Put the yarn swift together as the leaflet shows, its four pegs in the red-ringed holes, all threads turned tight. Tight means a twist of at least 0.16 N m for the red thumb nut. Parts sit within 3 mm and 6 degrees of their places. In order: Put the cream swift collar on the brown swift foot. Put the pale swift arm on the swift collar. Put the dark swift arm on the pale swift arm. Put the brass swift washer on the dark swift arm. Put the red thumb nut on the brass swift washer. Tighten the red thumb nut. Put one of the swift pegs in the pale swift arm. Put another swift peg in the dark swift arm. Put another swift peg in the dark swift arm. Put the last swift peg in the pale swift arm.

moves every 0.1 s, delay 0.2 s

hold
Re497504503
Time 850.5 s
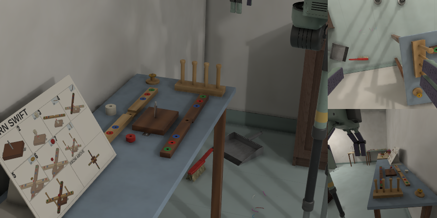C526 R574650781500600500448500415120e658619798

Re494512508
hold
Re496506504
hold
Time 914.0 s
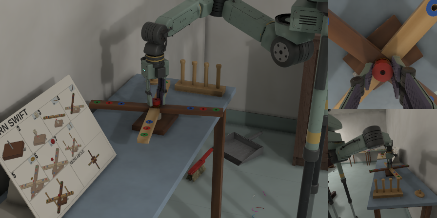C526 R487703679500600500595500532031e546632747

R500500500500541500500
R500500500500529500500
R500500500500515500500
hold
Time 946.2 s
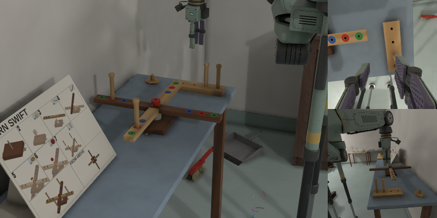C526 R529672743500600500543500590043e616631768

R507537505500496500500e512512501
R502527502
R501515500
R500506500
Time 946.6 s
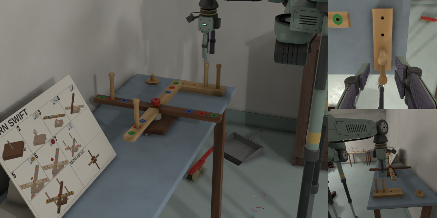C526 R537686748500600500535500594043e624636768

hold
hold
hold
R500515500
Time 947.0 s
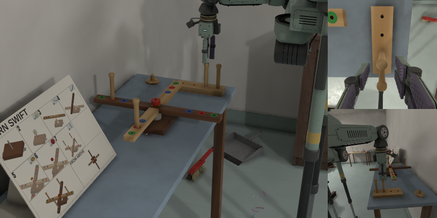C526 R537689748500600500535500594043e624637768

R500530500
R500536500
R500533499
R500527500
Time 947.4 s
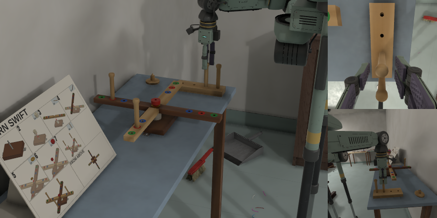C526 R537697748500600500535500594043e624639769

R500519500
R500511500
hold
hold
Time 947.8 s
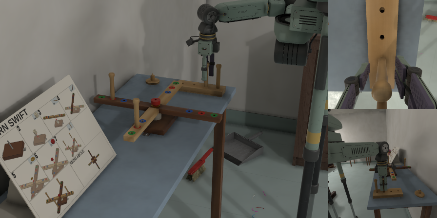C526 R537708748500600500535500594043e624645770

hold
R500500500500500500460
R500500500500500500460
R500500500500500500460
R500500500500500500460
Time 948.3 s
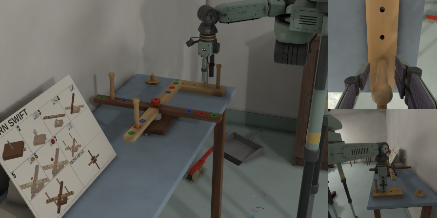C526 R537708748500600500535500594040e624645770

hold
hold
hold
hold
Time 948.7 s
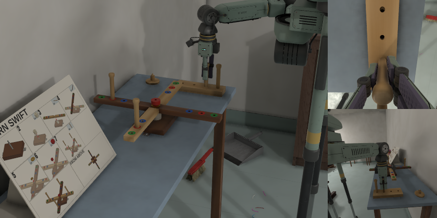C526 R537708748500600500535500594014e624645770

hold
hold
R500494500
R500485500
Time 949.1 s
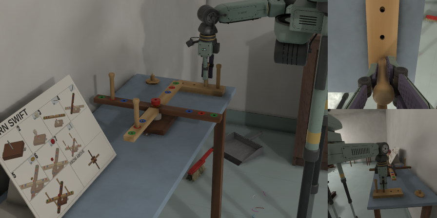C526 R537708748500600500535500594013e624645770

R498474495
R494463486
R490463474
R487470462
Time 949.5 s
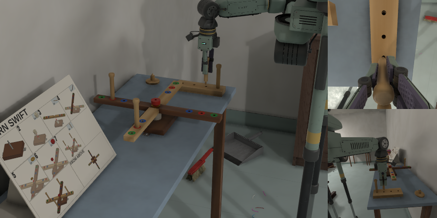C526 R536700746499600500535500594013e624642770

R485479453
R485487450
R487492448
R490495447e459488495
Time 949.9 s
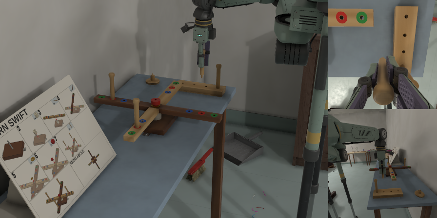C526 R529687726500600501535499594013e609630769

R492497447e458492494
R493499447e452503495
R495500446e450503492
R498501446e451497486
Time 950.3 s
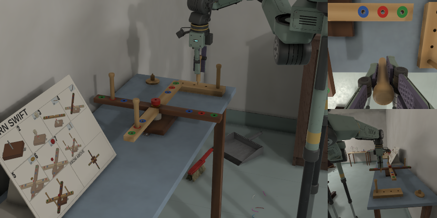C526 R525686704500600501535499594013e590627767

R500502446e449503484
R502502446e449503480
R504503449e453498475
R505504454e455506476
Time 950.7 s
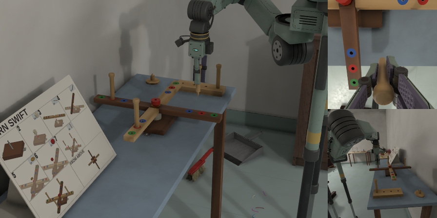C526 R525686680500600501535499594013e567627759

R505506464e464510481
R503509479
R502507490
R501503497
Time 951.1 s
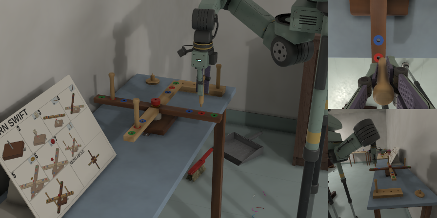C526 R527689664500600501535500594013e552628751

hold
hold
hold
R499503500501500499500
R499506500
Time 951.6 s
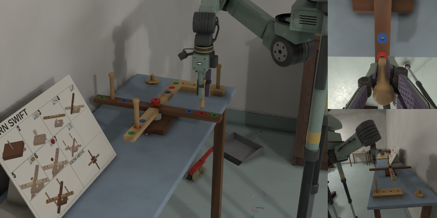C526 R527690664500600500535500594013e552628751

R499507499
R500507500
R502509500501500502500
R503510499501500504500
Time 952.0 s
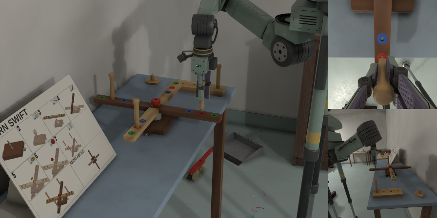C526 R526692663501600501535499594013e550629750

R502511498501500504500
R501513500
R501515500501500500500
R500514500
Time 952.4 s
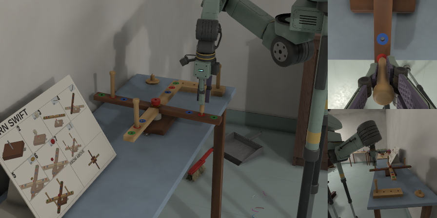C526 R527696663496600503535499594013e550629749

R500510500500500500500
R500506501
R499499502499500497500
R498491502498500495500
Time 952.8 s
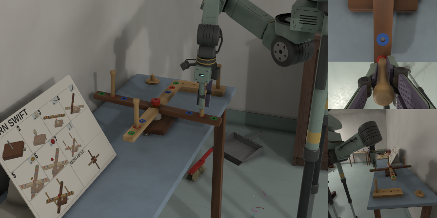C526 R527699663495600503535499594013e549629749

R498492502499500496500
hold
R500500500500500500500
hold
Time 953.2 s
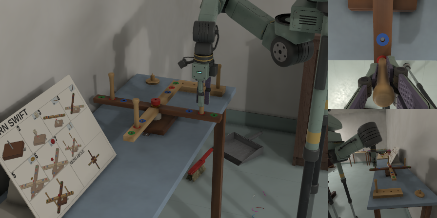C526 R527697664500600501535499594013e550630750

hold
R500500500500500500527
hold
hold
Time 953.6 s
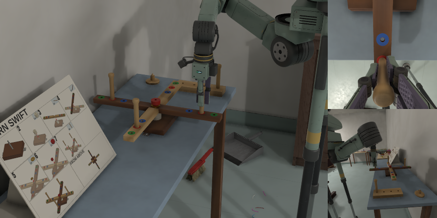C526 R527697664500600501535499594013e550630750

hold
hold
hold
hold
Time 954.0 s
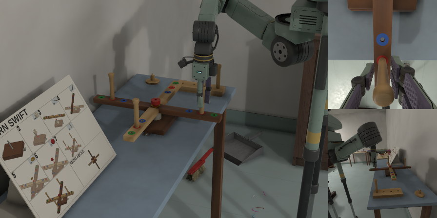C526 R527697664500600501535499594037e550630750

hold
R500495500
R500486500
R499473500500500500503
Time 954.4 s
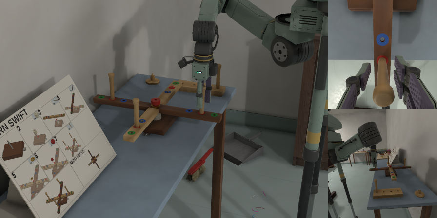C526 R527696664500600501535499594041e550630750

R496459501e505488499
R493452506e509488501
R491454515e514490505
R494466528
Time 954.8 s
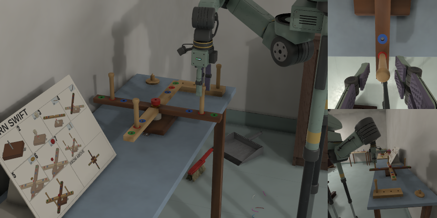C526 R525680665499600501535499594043e553625750

R502481542
R510496550499500499500
R515502552
R517504551e556510526
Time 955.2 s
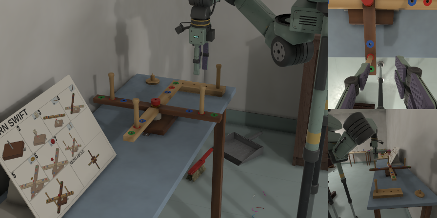C526 R525671678500600501535499594043e562625756

R518505553e561507521
R519505552501500500500e565502515
R518507552e567499508
R518508550e563500503
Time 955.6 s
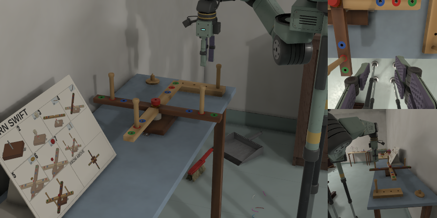C526 R533672700500600500535500594043e585631767

R518509550e559503499
R518511549e554503495
R517513549e548510495
R517517547e544505491
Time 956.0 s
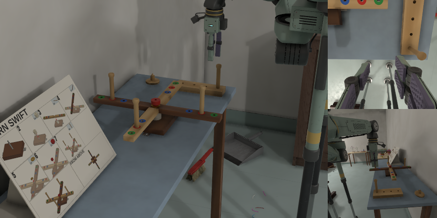C526 R542677725500600500535500594043e619633768

R515522541e536505491
R510522529e523509495
R505519516
R501513505
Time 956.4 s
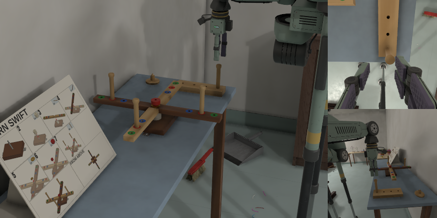C526 R548685742500600500535500594043e634637765

R500506500
hold
hold
R500500500
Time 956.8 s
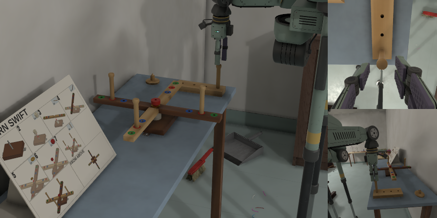C526 R548689743500600500535500594043e635639765

R500502500
R500514500
R500527500
R500534500
R499534500
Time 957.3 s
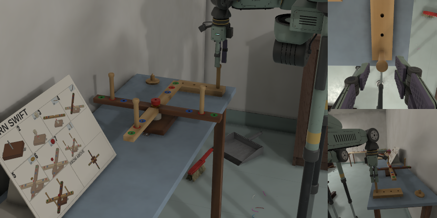C526 R549695743500600500535500594043e635641766

R500528500
R500521500
R500511500
R500503500
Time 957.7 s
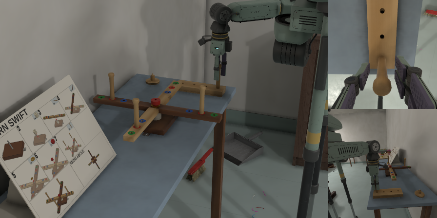C526 R548707743500600500535500594043e635647767

hold
R500500500
R500500500500499500460
R500500500500499500460
R500500500500500500460
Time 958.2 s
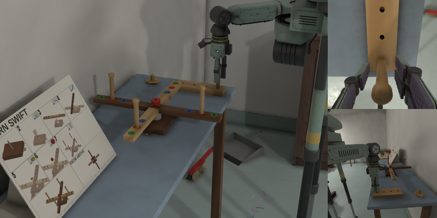C526 R548708743500600500535500594043e636647767

R500500500500500500463
hold
hold
hold
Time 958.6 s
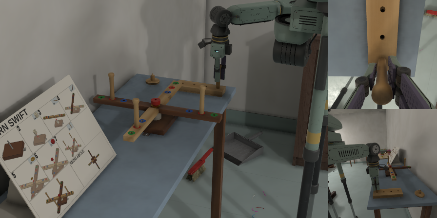C526 R548708743500600500534500594014e636648767

hold
R500499500
R500492500
R500483500
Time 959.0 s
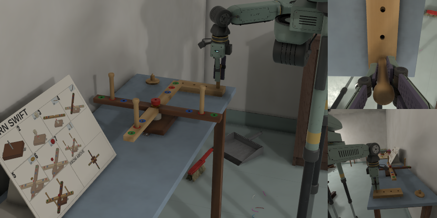C526 R548708743500600500534500594013e636647767

R496471498
R490461495
R480462489
R470470484
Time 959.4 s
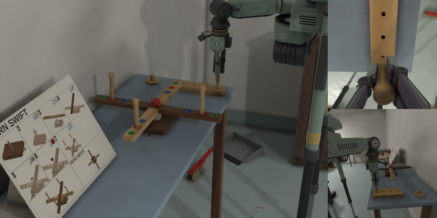C526 R546696742500600501534500594013e633641767

R462479479
R459488477
R456494477
R457498477e448494500
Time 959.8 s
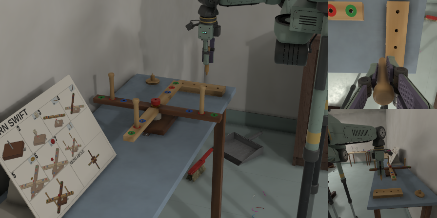C526 R531686734501600500534499594013e614632769

R456500476e448498498
R456502476e449497494
R459504478
R466506482
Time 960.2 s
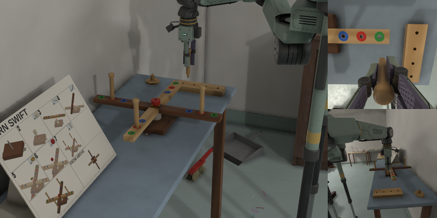C526 R512686724501600500534499594013e591630768

R478508488
R490509494
R496506499
R499502500
